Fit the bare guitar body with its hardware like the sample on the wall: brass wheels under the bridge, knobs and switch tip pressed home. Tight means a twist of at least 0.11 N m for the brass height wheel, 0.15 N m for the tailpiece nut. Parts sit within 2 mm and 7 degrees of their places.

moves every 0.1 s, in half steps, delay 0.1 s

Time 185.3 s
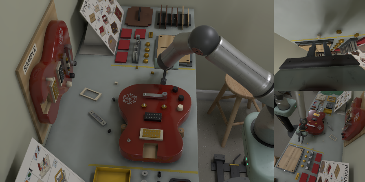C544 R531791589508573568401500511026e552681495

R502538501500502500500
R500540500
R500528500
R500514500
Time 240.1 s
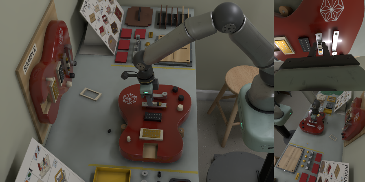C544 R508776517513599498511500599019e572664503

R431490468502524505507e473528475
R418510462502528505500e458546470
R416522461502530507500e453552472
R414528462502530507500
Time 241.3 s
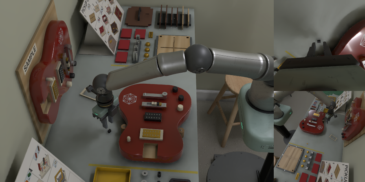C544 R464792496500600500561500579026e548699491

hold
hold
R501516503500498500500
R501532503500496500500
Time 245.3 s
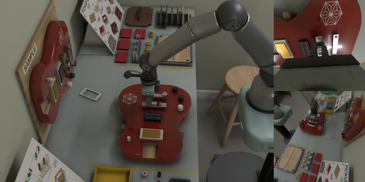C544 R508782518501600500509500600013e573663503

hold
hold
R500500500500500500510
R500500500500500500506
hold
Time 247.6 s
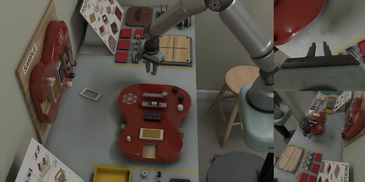C544 R512788578500600500414500551026e569669544

R504534542499478502500
R500522517500490500500
hold
hold
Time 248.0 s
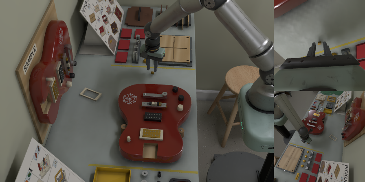C544 R513793586500600499407500537026e568673550

hold
hold
R502516501
R502532501502498501500
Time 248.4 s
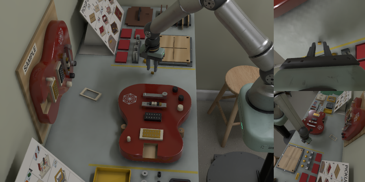C544 R513795586500600500407500537026e567673550

R500532500
R499520497
hold
R500502500
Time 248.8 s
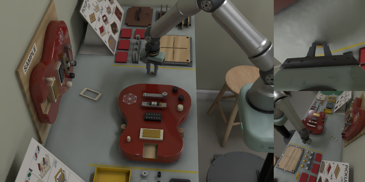C544 R513800586500600500407500536026e565676551

R500500500500500500474
hold
hold
hold
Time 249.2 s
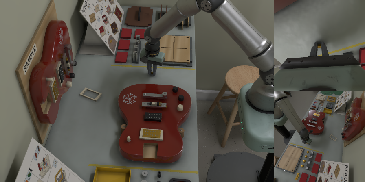C544 R513800586500600500407500536013e565676551

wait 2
R500472494500504500500
R498446482500510500500
R494440457500524500500e516464450
R491448431498538499500e509466435
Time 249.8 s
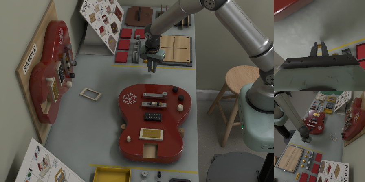C544 R512790581500600500411499545013e568670545

R488458410500548500500e509468429
R488468404501552498500e507474428
R487474402501554498500
R488474400500556500500
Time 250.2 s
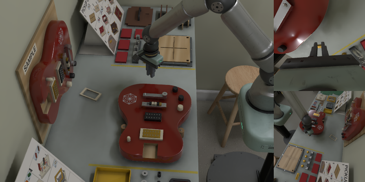C544 R510782560500600500435500576013e570664529

R488472400500556500500
R487472402500554500500
R487474402500554500500
R487474402498556499500
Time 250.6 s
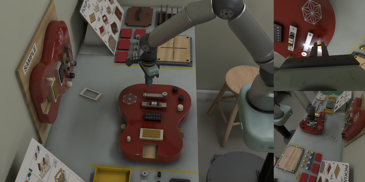C544 R507776538500600501472499596013e574661514

R488482406498554499500
R489492415500548500500
R492514440500532500500
R496530471500516500500
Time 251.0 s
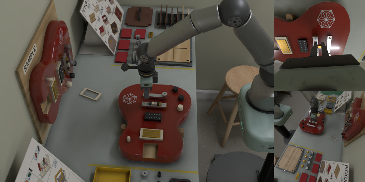C544 R505775520500600500506500600013e575661504

R499524491
R501508496500502500500
hold
hold
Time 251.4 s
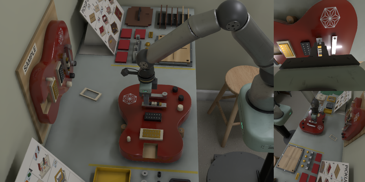C544 R505778518500600500509500600013e573662503

R499506502
R499512502
R498512499
R500510500
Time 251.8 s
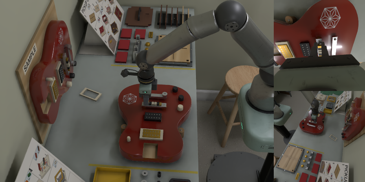C544 R505780518500600500509500600013e572663503

R500508500
R500508500e496504494
Re498504493
R500502500500498500500
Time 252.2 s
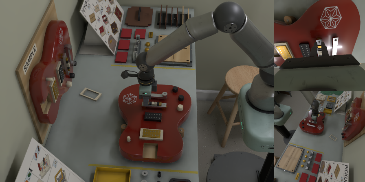C544 R505782518500600500509500600013e571664502

hold
hold
R500500500500500500510
R500500500500500500506
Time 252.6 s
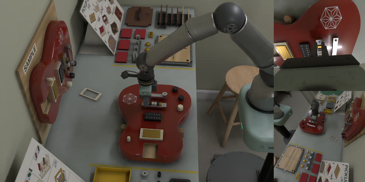C544 R505782518500600500509500600023e571664502

hold
hold
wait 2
R492474504500502500500
R479454511500506500500
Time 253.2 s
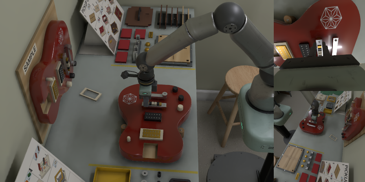C544 R504780519500600500509500600019e572664503

R452468525500510500500
R424496538500514500540
R414518543500518500540
R413528545500520500538
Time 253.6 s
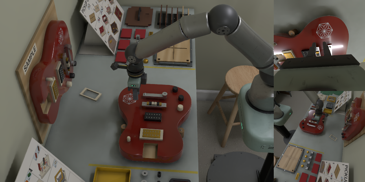C544 R490777526501600500520500598055e564671505

R411532544499518502500
R411532546499518502500
R413530545501518503500
R413530545502518501500
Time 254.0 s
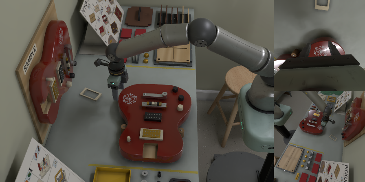C544 R470784536500600500533500594062e549689512

R414530543500518500500
R417532542499516502500
R435536532499512502500
R458538521499510502500
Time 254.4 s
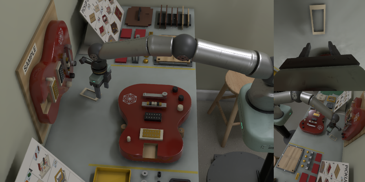C544 R453791545501600500545500590062e538714523

R477526511
hold
hold
hold
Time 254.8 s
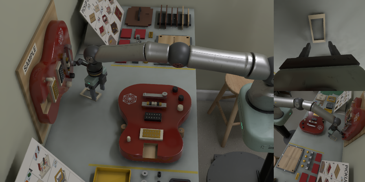C544 R450794546500600500547500588062e537721526

R500516500
R501532498
R501532498
R500522500
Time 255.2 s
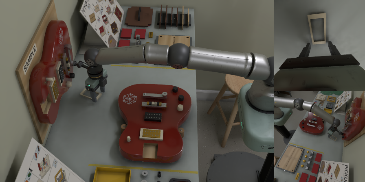C544 R450799546500600500547500588062e537724526

R500512500
hold
hold
R500500500500500500460
R500500500500500500460
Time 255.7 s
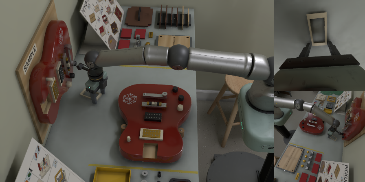C544 R450801546500600500547500588062e537724526

R500500500500500500460
R500500500500500500490
R500500500500500500490
R500500500500500500490
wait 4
R500488494500478500500
R502478484500454500500
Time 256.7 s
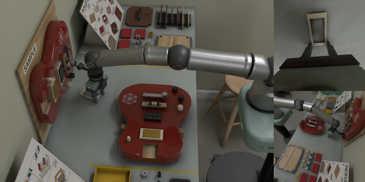C544 R450801546500600500545500590049e537724526

R503482475502432501500
R501494468500416500500
R502498467500412500500
R503498469500410500500e501486479
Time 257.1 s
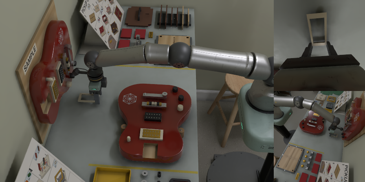C544 R450798540500600500490500600049e537719523

R504498467500410500500
R502500467500410500500
R501498468500410500500
R504498467500410500500
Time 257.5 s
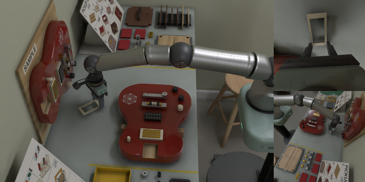C544 R451797533500600500429500570049e538716519

R504498467500410500500
R502498467500410500500
R502500467500410500500
R502498467500410500500
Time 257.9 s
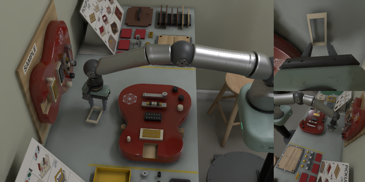C544 R452797525500600500400500508049e538713518

R503496469500410500500
R503498469498408499500
R502500467498410499500
R502500467500410500500
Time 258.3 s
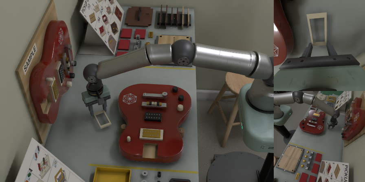C544 R452796518500600500419500441049e539712517

R504498467500410500500
R503500469500412500500e502496490
R501512475500428500500
R501522481500450500500
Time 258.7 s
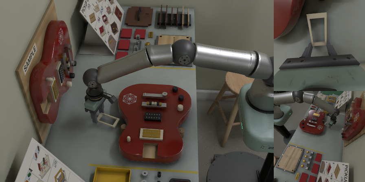C544 R453797511500600500473500404049e539712515

R501518492498474499500
R501506498498492499500
R500500500500498500500
hold
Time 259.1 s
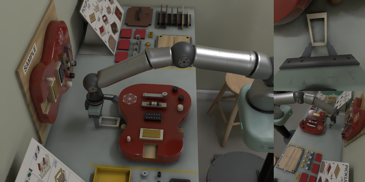C544 R453800509500600500491500400049e539713516

hold
R500502500
R503504499499500502500
R520504499
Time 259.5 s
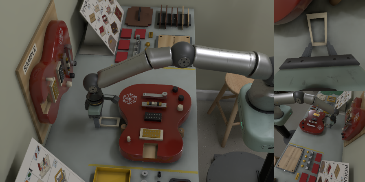C544 R453800509499600500491500400049e539712516

R539500497
R548498498
R546500502e519448518
R532500516e512470532
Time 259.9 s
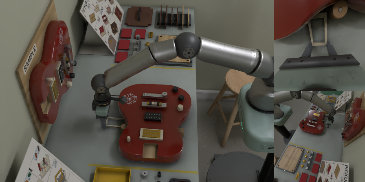C544 R462800509499600500491500400049e543700518

R515500529e506488536
R505500534e503496533
R504500536e502498530
R504500536e503500533
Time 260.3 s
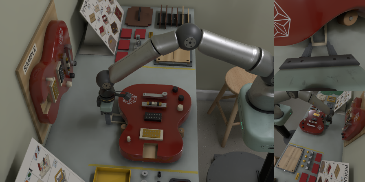C544 R465800516499600500491500400049e544698525

R503500537e503500533
R503500537e505500534
R504500536e505502534
R504500536e504502529
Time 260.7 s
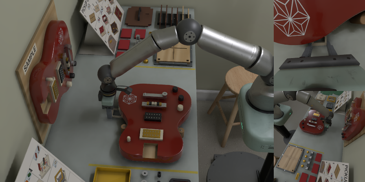C544 R465800524499600500491500400049e545698532

R504500536e504500525
R503500537e504502529
R502500535e505506534
R503500537e504504529
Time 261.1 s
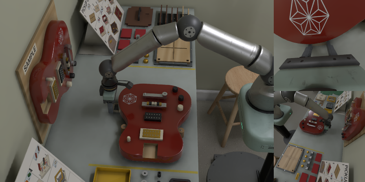C544 R466800532499600500491500400049e546699539

R504500536e505500521
R504500536e506500519
R504500536e507504526
R504500536e507508532
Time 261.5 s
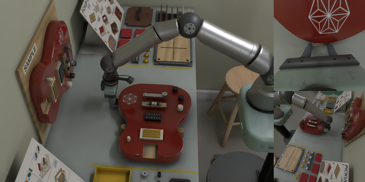C544 R467800540499600500491500400049e547699544

R503500537e507506528
R501500537e506504524
R502500535e507508528
R504500536e508510531
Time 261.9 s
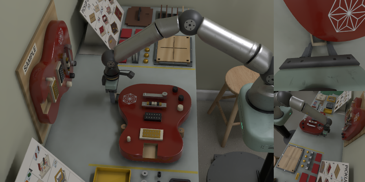C544 R468800548499600500491500400049e549701551

R504500536e507508526
R503498533
R500500530
R491500514
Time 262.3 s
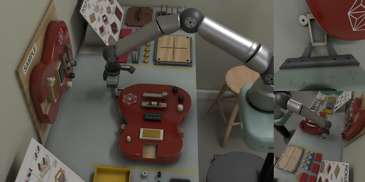C544 R468800556499600500491500400049e550702555

R479500499
R465500496
R456500499e479554494
R456502503e480566501
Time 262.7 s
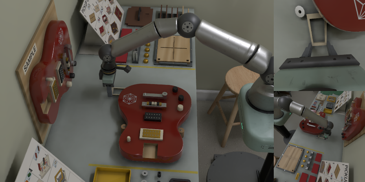C544 R461800555499600500491500400049e546710554

R462502505e483564500
R478500503e490538498
R493500502e496512499
Re501502503
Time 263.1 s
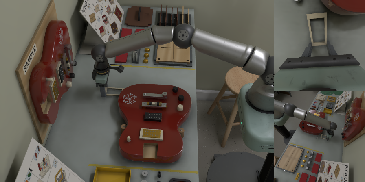C544 R456800556499600500491500400049e544719554

hold
hold
R500474500
R500446500
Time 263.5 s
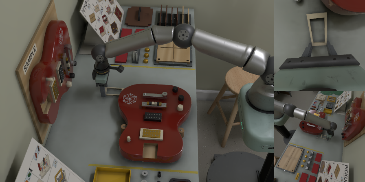C544 R456798556499600500491500400049e544718554

R500428500
R500422500
R504420495
R512424485e516458504
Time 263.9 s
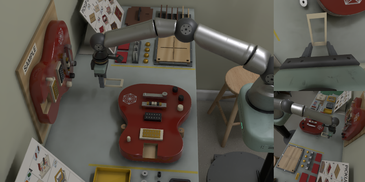C544 R456781556499600500491500400049e546709553

R530448464
R551474442
R560492428
R564504425
